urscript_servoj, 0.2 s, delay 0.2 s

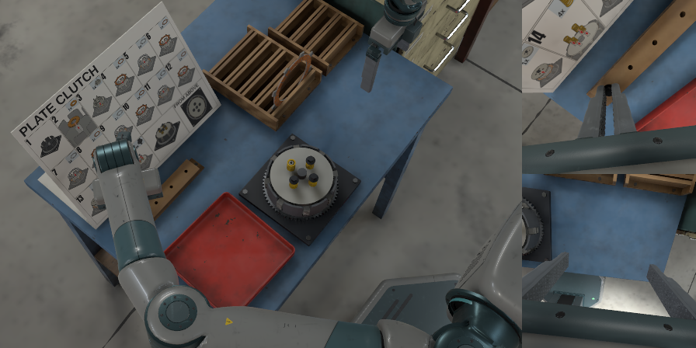R joints 116 49 -102 118 -72 89 -113, 511 -244 979, 0 0 -100, 0 -100 0, 128. L joints 93 36 -100 69 -85 83 -6, 741 314 818, 0 0 -100, -62 -79 0, 11. Torso joints 593. Camera 191 574 2140, 28 -34 -90, -77 -63 0
servoj([2.0267, 0.8559, -1.7855, 2.0633, -1.2501, 1.5514, -1.9691]) # right
rq_move(0) # right
servoj([1.6156, 0.6273, -1.7426, 1.2004, -1.4878, 1.4449, -0.1003]) # left
rq_move(234) # left
set_torso([0.593])

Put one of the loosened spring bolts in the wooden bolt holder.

servoj([1.6100, 0.6233, -1.7429, 1.1936, -1.4884, 1.4429, -0.1032]) # left
rq_move(255) # left
